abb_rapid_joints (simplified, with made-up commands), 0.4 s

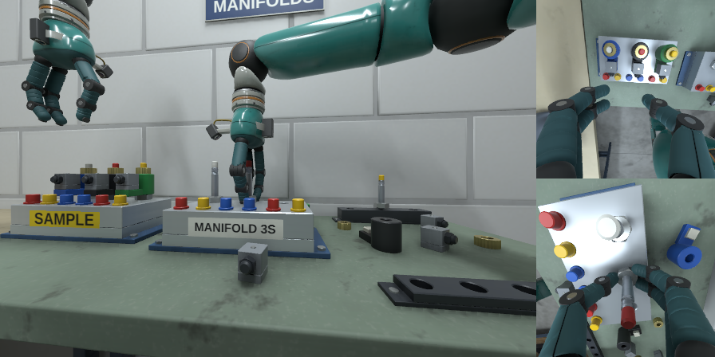R joints 132 29 -80 76 106 -90 83, 501 81 75, 0 1 -100, 99 -12 -1, 19, tips 0 -18 145, 12 16 146, -12 20 146. L joints 135 97 -78 93 -69 112 -60, 463 398 218, 1 -1 -100, 0 -100 1, 44, tips 0 32 146, 12 -30 147, -12 -30 147. Torso joints 368. Base. Head 6 0. Camera 183 10 103, 99 10 0, 10 -99 0
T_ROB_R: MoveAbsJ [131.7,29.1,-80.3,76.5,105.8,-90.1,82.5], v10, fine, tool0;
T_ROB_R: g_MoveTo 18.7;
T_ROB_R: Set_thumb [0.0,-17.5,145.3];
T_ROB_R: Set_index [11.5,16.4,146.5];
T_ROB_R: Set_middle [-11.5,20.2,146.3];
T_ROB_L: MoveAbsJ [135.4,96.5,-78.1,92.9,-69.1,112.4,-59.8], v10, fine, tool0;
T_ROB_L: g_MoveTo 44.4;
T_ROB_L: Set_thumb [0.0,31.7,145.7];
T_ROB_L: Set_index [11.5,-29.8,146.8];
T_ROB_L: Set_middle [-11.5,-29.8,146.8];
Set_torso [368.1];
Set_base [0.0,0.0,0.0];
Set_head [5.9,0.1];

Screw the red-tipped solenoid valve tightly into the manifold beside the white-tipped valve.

T_ROB_R: MoveAbsJ [134.9,29.3,-85.3,76.1,109.5,-87.1,130.8], v50, fine, tool0;
T_ROB_R: g_MoveTo 3.9;
T_ROB_R: Set_thumb [0.0,-13.1,143.8];
T_ROB_R: Set_index [11.5,12.6,145.4];
T_ROB_R: Set_middle [-11.5,16.6,145.3];
T_ROB_L: MoveAbsJ [135.4,96.5,-78.1,92.9,-69.1,112.5,-59.7], v10, fine, tool0;
T_ROB_L: g_MoveTo 44.8;
T_ROB_L: Set_thumb [0.0,32.0,146.0];
T_ROB_L: Set_index [11.5,-30.2,146.9];
T_ROB_L: Set_middle [-11.5,-30.2,146.9];
Set_base [0.1,0.0,0.0];
Set_head [5.9,0.0];
